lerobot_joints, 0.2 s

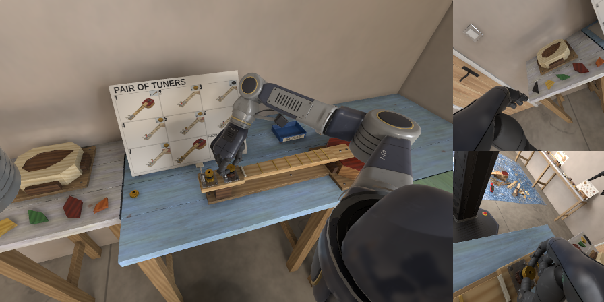R joints 59 86 -87 75 122 -92 -92, 453 -275 901, 2 0 -100, -33 94 0, 9, tips 18 30 106, 18 64 108, 7 44 63, -10 42 56, -22 42 51. L joints -17 111 71 105 -77 -102 -86, 424 388 1067, 0 0 -100, -100 0 0, 96, tips 15 12 123, 21 -106 124, 4 -106 125, -13 -107 122, -28 -104 102. Torso joints 504. Base. Camera 104 -45 1370, 62 -39 -69, -53 -85 0
{"right_j1.pos": 59.5, "right_j2.pos": 85.6, "right_j3.pos": -87.2, "right_j4.pos": 75.4, "right_j5.pos": 121.8, "right_j6.pos": -92.4, "right_j7.pos": -92.4, "right_grip.pos": 10, "right_thumb_x.pos": 17.7, "right_thumb_y.pos": 29.7, "right_thumb_z.pos": 106.3, "right_index_x.pos": 17.6, "right_index_y.pos": 63.7, "right_index_z.pos": 107.7, "right_middle_x.pos": 6.7, "right_middle_y.pos": 44.3, "right_middle_z.pos": 63.2, "right_ring_x.pos": -9.8, "right_ring_y.pos": 42.0, "right_ring_z.pos": 56.3, "right_little_x.pos": -21.9, "right_little_y.pos": 41.7, "right_little_z.pos": 51.0, "left_j1.pos": -16.7, "left_j2.pos": 110.5, "left_j3.pos": 71.3, "left_j4.pos": 104.6, "left_j5.pos": -77.2, "left_j6.pos": -101.5, "left_j7.pos": -86.0, "left_grip.pos": 100, "left_thumb_x.pos": 15.1, "left_thumb_y.pos": 12.0, "left_thumb_z.pos": 123.1, "left_index_x.pos": 21.1, "left_index_y.pos": -105.7, "left_index_z.pos": 124.2, "left_middle_x.pos": 4.0, "left_middle_y.pos": -106.2, "left_middle_z.pos": 125.3, "left_ring_x.pos": -12.5, "left_ring_y.pos": -106.9, "left_ring_z.pos": 121.6, "left_little_x.pos": -28.1, "left_little_y.pos": -104.4, "left_little_z.pos": 102.2, "t1.pos": 503.5, "forward.pos": 0.0, "left.pos": 0.0, "turn_left.pos": 0.0}

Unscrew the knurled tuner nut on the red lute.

{"right_j1.pos": 55.3, "right_j2.pos": 86.0, "right_j3.pos": -87.6, "right_j4.pos": 71.5, "right_j5.pos": 121.7, "right_j6.pos": -98.4, "right_j7.pos": -100.3, "right_grip.pos": 9, "right_thumb_x.pos": 17.7, "right_thumb_y.pos": 29.2, "right_thumb_z.pos": 106.3, "right_index_x.pos": 17.6, "right_index_y.pos": 64.7, "right_index_z.pos": 108.3, "right_middle_x.pos": 6.7, "right_middle_y.pos": 44.3, "right_middle_z.pos": 63.1, "right_ring_x.pos": -9.9, "right_ring_y.pos": 42.2, "right_ring_z.pos": 56.2, "right_little_x.pos": -21.2, "right_little_y.pos": 40.8, "right_little_z.pos": 51.7, "left_j1.pos": -16.7, "left_j2.pos": 110.5, "left_j3.pos": 71.4, "left_j4.pos": 104.8, "left_j5.pos": -77.2, "left_j6.pos": -101.5, "left_j7.pos": -86.2, "left_grip.pos": 100, "left_thumb_x.pos": 15.1, "left_thumb_y.pos": 12.0, "left_thumb_z.pos": 123.1, "left_index_x.pos": 21.1, "left_index_y.pos": -105.7, "left_index_z.pos": 124.2, "left_middle_x.pos": 4.0, "left_middle_y.pos": -106.2, "left_middle_z.pos": 125.3, "left_ring_x.pos": -12.5, "left_ring_y.pos": -106.9, "left_ring_z.pos": 121.6, "left_little_x.pos": -28.1, "left_little_y.pos": -104.4, "left_little_z.pos": 102.2, "t1.pos": 504.5, "forward.pos": 0.0, "left.pos": 0.0, "turn_left.pos": 0.0}
